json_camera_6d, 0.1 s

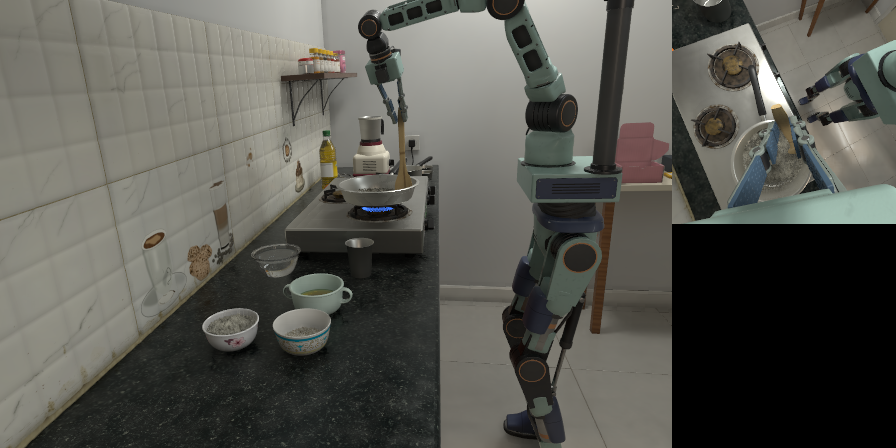R 195 -337 1452, 34 79 51, 89 -10 -44, 20. Base. Camera 501, -6 -95 -29
{"arm": {"position": [0.195, -0.337, 1.452], "rotation": [0.296, -0.605, 0.739, 0.892, -0.102, -0.441], "gripper": 0.020}, "base": [0.000, 0.000, 0.000]}

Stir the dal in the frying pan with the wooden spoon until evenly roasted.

{"arm": {"position": [0.182, -0.320, 1.435], "rotation": [0.366, -0.524, 0.769, 0.881, -0.070, -0.467], "gripper": 0.000}, "base": [0.000, 0.000, 0.000]}
